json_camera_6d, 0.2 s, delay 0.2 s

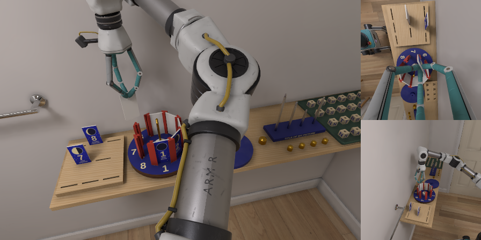R -163 -80 662, 3 74 67, 41 -62 67, 0, tips 0 -6 198, 7 4 199, -4 1 198. Base. Camera 592, -7 -77 -64
{"arm": {"position": [-0.163, -0.080, 0.662], "rotation": [-0.912, -0.251, 0.325, 0.410, -0.621, 0.668], "gripper": 0.000, "thumb": [0.000, -0.006, 0.198], "index": [0.007, 0.004, 0.199], "middle": [-0.004, 0.001, 0.198]}, "base": [0.000, 0.000, 0.000]}

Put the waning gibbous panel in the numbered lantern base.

{"arm": {"position": [-0.139, -0.080, 0.686], "rotation": [-0.999, 0.014, 0.030, 0.013, -0.674, 0.738], "gripper": 0.025, "thumb": [0.000, 0.012, 0.191], "index": [-0.019, -0.012, 0.186], "middle": [0.020, -0.011, 0.186]}, "base": [0.000, 0.000, 0.000]}
